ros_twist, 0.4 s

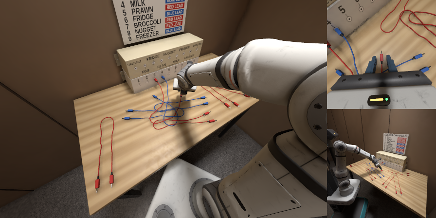R 475 292 59, 54 18 -82, 30 -95 -1, 29. Base. Head 26 52. Camera -9 183 491, 56 27 -78, 43 -90 0

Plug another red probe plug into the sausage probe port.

twist: {linear: {x: 0.011, y: 0.005, z: -0.042}, angular: {x: 0.00, y: 0.00, z: -0.08}}
gripper: {position: 0.029}
cmd_vel: {linear: {x: 0.000, y: 0.000}, angular: {z: 0.000}}
head: {pan: 0.00, tilt: 0.00}
